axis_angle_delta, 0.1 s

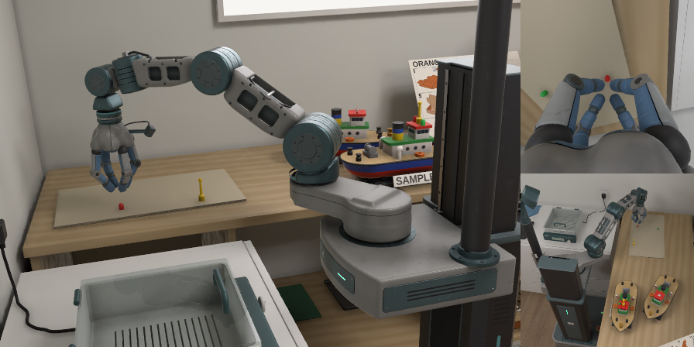R 575 -407 77, 0 0 -100, 89 45 1, 22, tips 0 -21 157, 20 0 157, 0 20 157, -20 0 157. Base. Camera 548 1013 557, -22 -92 -32, -97 25 -4

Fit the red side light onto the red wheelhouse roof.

position: 0.0 0.0 -0.4; gripper: 2.2; thumb: 0.0 0.0 0.0; index: 0.0 0.0 0.0; middle: 0.0 0.0 0.0; ring: 0.0 0.0 0.0
base: 0.0 0.0 0.0
